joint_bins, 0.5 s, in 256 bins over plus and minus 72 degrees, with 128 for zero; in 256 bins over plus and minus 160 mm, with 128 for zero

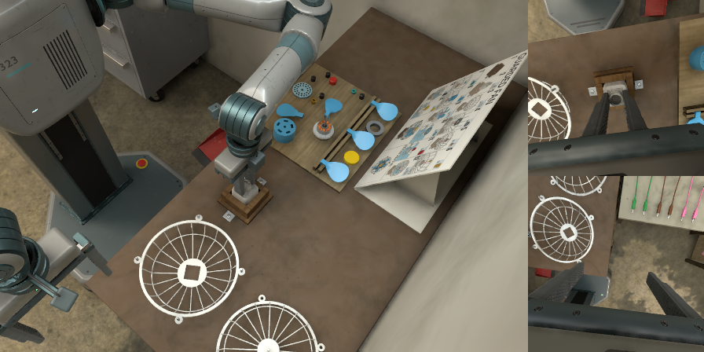R joints 102 52 -82 118 -75 102 -112, 508 -269 237, 0 0 -100, 0 -100 0, 128. L joints 81 36 -80 116 85 -97 79, 529 143 78, 0 1 -100, 1 100 1, 27. Torso joints 659. Base. Camera 841 -210 952, -29 40 -87, 78 63 3

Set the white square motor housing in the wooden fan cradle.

128 128 128 128 128 128 128 255 128 128 128 128 128 128 128 84 128 128 128 128
